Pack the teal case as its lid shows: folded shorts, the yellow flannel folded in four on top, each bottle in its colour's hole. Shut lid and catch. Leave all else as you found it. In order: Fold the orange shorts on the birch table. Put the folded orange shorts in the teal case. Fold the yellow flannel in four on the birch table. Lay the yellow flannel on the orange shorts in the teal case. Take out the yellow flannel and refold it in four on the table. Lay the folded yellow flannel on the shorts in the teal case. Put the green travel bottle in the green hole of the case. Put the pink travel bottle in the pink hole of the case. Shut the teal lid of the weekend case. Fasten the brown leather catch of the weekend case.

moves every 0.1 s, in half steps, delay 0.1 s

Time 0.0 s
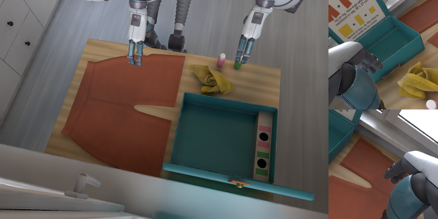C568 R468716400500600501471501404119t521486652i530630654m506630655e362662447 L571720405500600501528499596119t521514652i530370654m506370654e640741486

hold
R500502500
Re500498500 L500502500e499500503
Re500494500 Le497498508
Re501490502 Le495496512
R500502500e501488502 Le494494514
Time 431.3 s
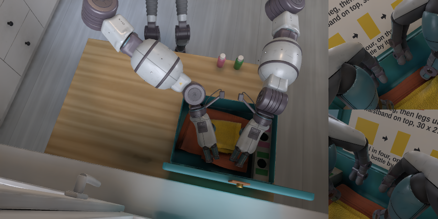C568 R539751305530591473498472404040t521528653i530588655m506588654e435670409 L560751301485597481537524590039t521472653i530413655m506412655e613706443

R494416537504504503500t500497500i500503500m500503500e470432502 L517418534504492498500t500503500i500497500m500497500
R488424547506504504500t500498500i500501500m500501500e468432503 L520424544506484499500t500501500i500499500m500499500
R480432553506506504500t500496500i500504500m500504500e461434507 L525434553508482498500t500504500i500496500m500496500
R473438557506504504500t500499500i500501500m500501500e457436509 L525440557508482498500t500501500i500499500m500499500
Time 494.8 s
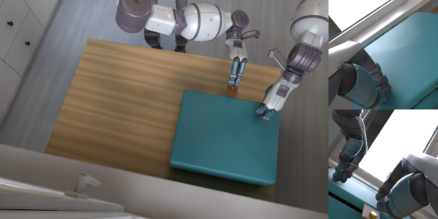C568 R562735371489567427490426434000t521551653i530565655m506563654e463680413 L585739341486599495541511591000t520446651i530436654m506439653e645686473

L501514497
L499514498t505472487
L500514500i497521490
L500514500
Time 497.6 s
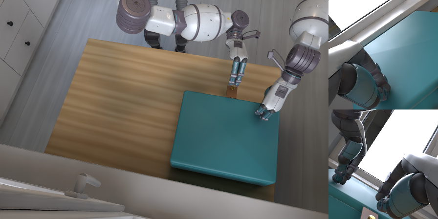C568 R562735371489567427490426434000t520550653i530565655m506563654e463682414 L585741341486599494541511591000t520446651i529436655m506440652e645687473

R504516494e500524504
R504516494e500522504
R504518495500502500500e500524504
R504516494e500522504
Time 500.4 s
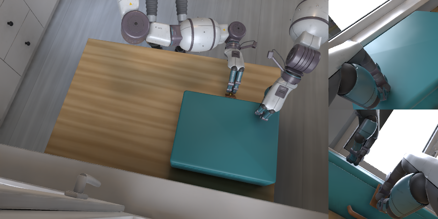C568 R563752371488567427489426434000t520550653i530565655m506563654e460713422 L585741341486599494541511591000t520446651i529436655m506440652e645687473

R500516491e495518507
R499516489e495518507
R498514487e495518507
R498514487e495518507
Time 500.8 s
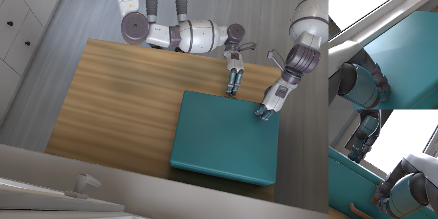C568 R563755370489567426489426434000t520551653i530565655m506563654e459717424 L585741341486599494541511591000t520446651i529436655m506440652e645687473

R498514487e495516507
R499514489e496518509
R499514489e495520512
R500510491e496518509
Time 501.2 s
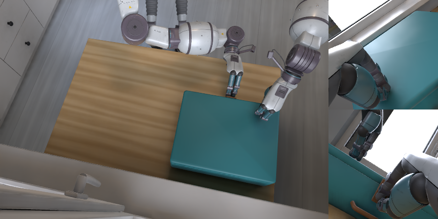C568 R563757369489567427490426434000t521551653i530565655m506563654e458720426 L585741341486599494541511591000t520446651i529436655m506440652e645687473

hold
R500506496
hold
hold
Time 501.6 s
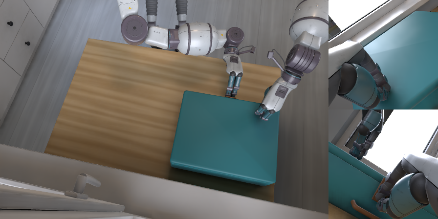C568 R563757368488567426490426434000t521551653i530565655m506563654e458723427 L585741341486599494541511591000t520446651i529436655m506440652e645687473

hold
hold
R502504495e497512508
R501506493e495520512
Re495522512
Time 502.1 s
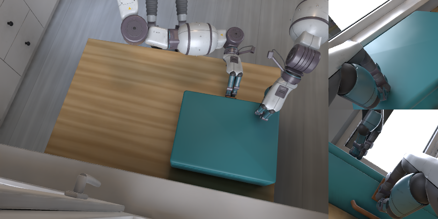C568 R563757368489567427489426434000t521551653i530565655m506563654e458724427 L585741341486599494541511591000t520446651i529436655m506440652e645687473

R500506491t501502499e495520512
R500506491500498500500e495520512
R500506491e495518512
R500506491e495518512
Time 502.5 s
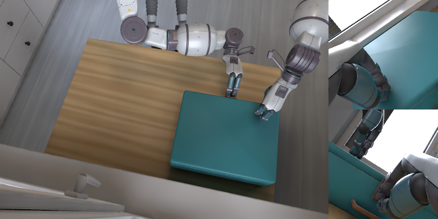C568 R562758367489567426490426434000t521551652i530565655m506563654e457728430 L585741341486599494541511591000t520446651i529436655m506440652e645687473

R500504491e497518513
R500506491e497520513
R500504491e497520513
R499506489e497520513
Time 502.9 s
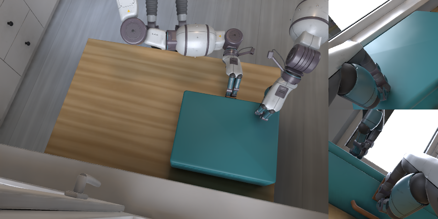C568 R562758366489567427490426434000t521550652i530565654m506563654e456731432 L585741341486599494541511591000t520446651i529436655m506440652e645687473

Re498514510
R498506487
R498506487
R498506487
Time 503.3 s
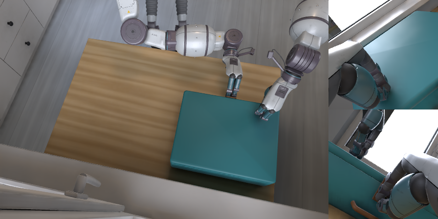C568 R562758366489567426490426434000t521550653i530564654m506561652e456734434 L585741341486599494541511591000t520446651i529436655m506440652e645687473

R497506486
R496506484
R496508484
R498508483
R498508483
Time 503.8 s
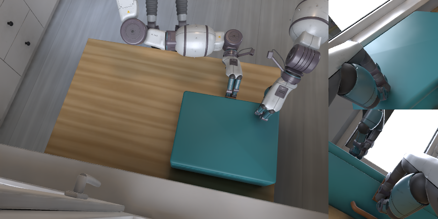C568 R562758365489567426490426434000t521549653i530563654m506560652e456734434 L585741340486599494541511591000t520445651i529436655m506440652e645687472

hold
hold
Rt500503499i500501500 L500534500
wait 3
R498506492 L500530500
R499506498 L500522500
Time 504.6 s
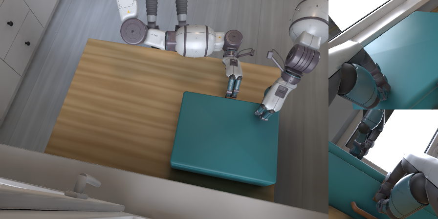C568 R562758365489567426490426434000t521549653i530563654m506559651e456734434 L585741340486599493541512591000t520445651i529435655m506439652e645687472

R500506500 L496510500
R500506500 L489496501
Ri500499500 L478490500502498499500
L469488500
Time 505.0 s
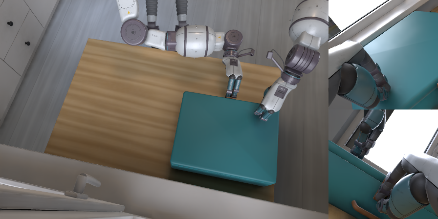C568 R562758365489567426490426434000t521549652i530565654m506561652e456735434 L584741341486599495541511591000t520445651i529436655m506439653e645687472

Ri500498500 L461492502501498497500
L460498500503496496500
L458500501
L460500500502496499500
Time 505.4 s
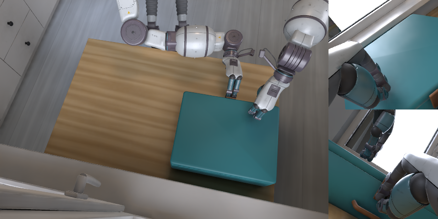C568 R562758365489567426490426434000t521549652i530565655m506561652e456735435 L577739341488599495539509592000t520445651i529436655m506439653e643687470

L460500500502496499500e492494484
Ri500498499 L460502500t504478490i500518492m500506497e488498481
L460502500501498497500t503485493i500513494m499503498e488500481
Rt500503499 L460502500503498496500t502493496i500508496m499500499
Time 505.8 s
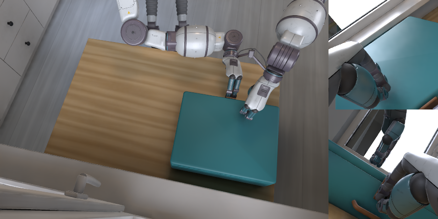C568 R562758365489567426490426434000t521549652i530564655m506561652e456735435 L569739341489599496537508593000t520445651i530436655m506439653e641687467

R500502500 L460504500t500500499i498502499m499498501
L462506500502498499500t500505501i500500501m500496502
Rt500503500 L470512499t500504501
L479512499t500503500m500498501
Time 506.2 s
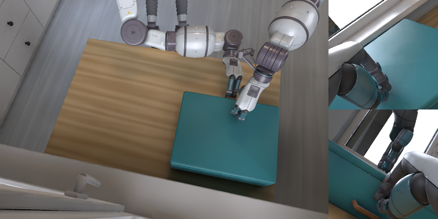C568 R562758365489567426490426434000t521550652i530564654m506561653e456735434 L562739341491600497536506593000t520447651i531435654m505438653e638688463

L491510500t501496498i499504498m500502499
L497504499t503482493i499512494m501506497
Lt504471487i498519490m501510495
Lt504478490i499514493m501507496
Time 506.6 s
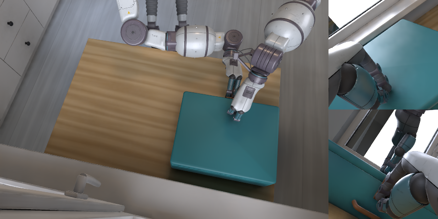C568 R562758365489567426490426434000t521550653i530564655m506561653e456735434 L558741341491600497535506593000t520448651i531437654m505437654e637689462

L500502500t503487494i500510496m501504498
L500506500t503494497i504506498m501501499
L500512500t501503500i499499500m500499500
L497518499t500506501i499496501m499497501
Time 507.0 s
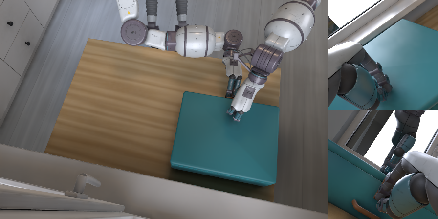C568 R562758365489567426490426434000t521550653i530564655m506561653e456735434 L558741341491600497535506593000t519446649i532438654m505438653e637689462

L497522499i500497501m499497502
L499528498
L499534498t502491497i500505498m500501500
L497538499t504478492i499513494m501505498
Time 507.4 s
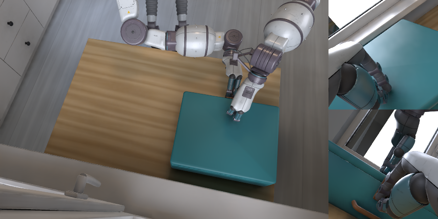C568 R562758366489567426490426434000t521550653i530565655m506562653e456735434 L558742341491600496535507593000t519449650i531438654m505438652e637689462

L497542499t505471488i498518491m501507497
L498544501
hold
L504546500t508473489i503519492m502507497
